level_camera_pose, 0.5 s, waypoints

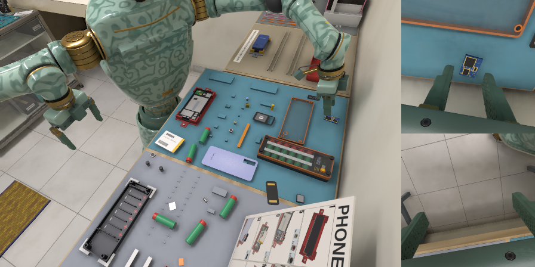R -399 510 452, 0 100 1, 42 -1 91, 110. L 368 556 537, 25 96 -14, 53 -1 85, 38. Base. Camera 610, -7 77 63, 100 9 0
R400628363500600501542499591110 L592639384525596486553499585038 B500500500

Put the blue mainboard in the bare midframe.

L595650384523596485558499581038
